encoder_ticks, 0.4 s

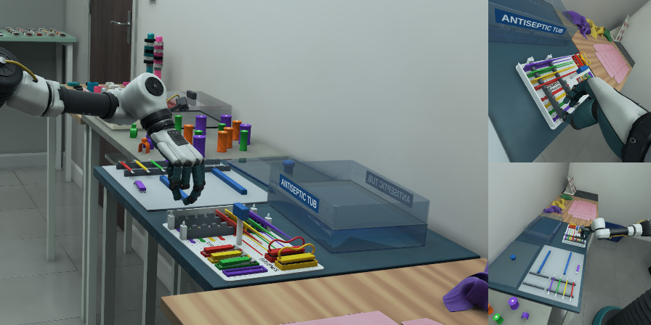R joints -4 45 81 8 -75 86, 337 -629 65, -1 0 -100, 8 -100 0, 15, tips 15 32 124, 24 62 125, 6 62 125, -10 40 66, -21 39 60. Torso joints 448. Base. Camera -818 -1726 542, 75 61 -24, 64 -76 6
2007,2563,2964,2144,1190,3032,15,15,32,124,24,62,125,6,62,125,-10,40,66,-21,39,60,448,0,0,2048

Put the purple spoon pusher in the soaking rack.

2135,2396,2968,2006,1192,2824,15,15,31,124,24,62,125,6,62,126,-10,40,66,-21,39,59,448,0,0,2048
